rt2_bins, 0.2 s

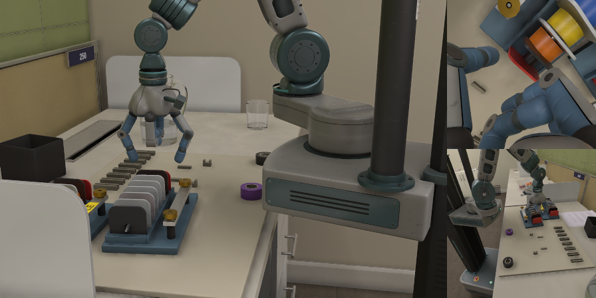R 456 80 120, 0 0 -100, 92 40 1, 80, tips 0 -49 158, -17 0 123, 0 50 158, 23 0 94. Base. Camera -241 1024 480, 47 -84 -29, -87 -48 -1

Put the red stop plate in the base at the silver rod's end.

0 122 117 162 128 128 128 128 128 128 128 128 128 128 128 128 128 128 128 128 128 128 128
